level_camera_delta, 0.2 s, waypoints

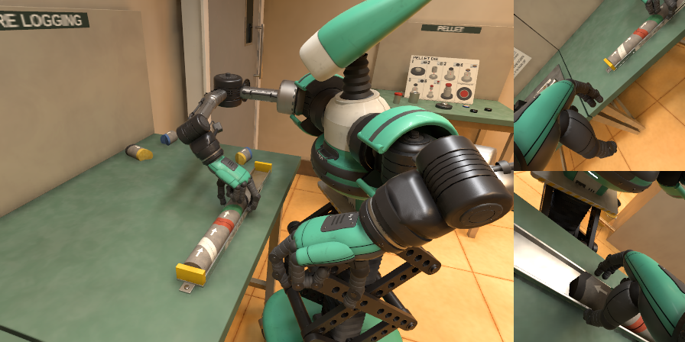R -35 445 688, 1 100 1, 96 0 -28, 58, tips 14 10 124, 24 82 125, 7 85 125, -10 41 60, -22 40 54. L 94 316 295, 1 100 1, 89 0 -45, 68, tips 15 -5 125, 24 -88 126, 6 -89 125, -10 -40 66, -22 -39 59. Base. Camera 478, 2 45 89, 100 -4 0

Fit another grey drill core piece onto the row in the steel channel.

R500492500500501500506t500496500i500505500m500502500r500498503l501499504 L500500500501500500501t500500500i500500500m500500500r500500500l500500500 B500499500
